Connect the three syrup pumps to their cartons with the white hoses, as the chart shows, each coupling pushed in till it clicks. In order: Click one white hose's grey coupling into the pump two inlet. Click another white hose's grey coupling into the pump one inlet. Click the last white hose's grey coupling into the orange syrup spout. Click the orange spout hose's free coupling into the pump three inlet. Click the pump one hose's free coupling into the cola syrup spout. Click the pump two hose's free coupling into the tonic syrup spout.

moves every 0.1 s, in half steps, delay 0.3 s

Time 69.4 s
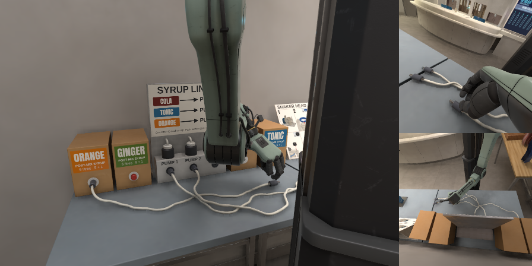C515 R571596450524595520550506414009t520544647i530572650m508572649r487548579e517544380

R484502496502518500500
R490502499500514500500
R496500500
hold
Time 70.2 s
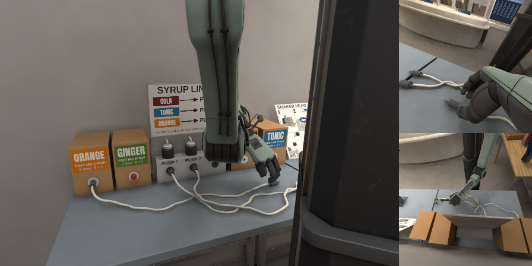C515 R567596449530594519533509406032t519531649i531581650m508581650r487548580e516543382

R513530511486486501500
R509530507488492501500
R504530502492498501500
R500524500496500502500
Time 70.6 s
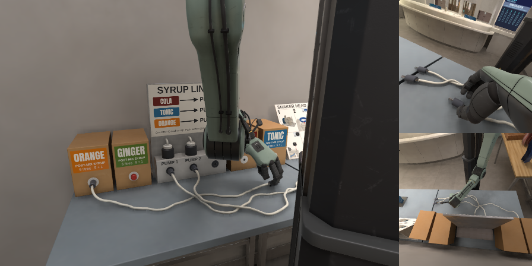C515 R570601451528595516542503409032t519531649i531581650m508581650r487548580e517542384

R500516500498500500500
R498512500
Rm500501502
Rm500502502
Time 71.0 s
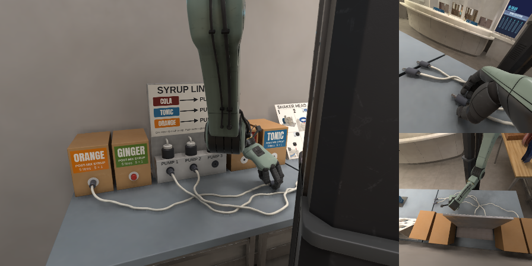C515 R571606451528596511544498410031t519531649i531581650m508581649r487548580e518540388

hold
Rt500503500i500498500m500501502
Rt500506500i500494500m500497502
Rm500493501
Rt499505500i500494500m500490501
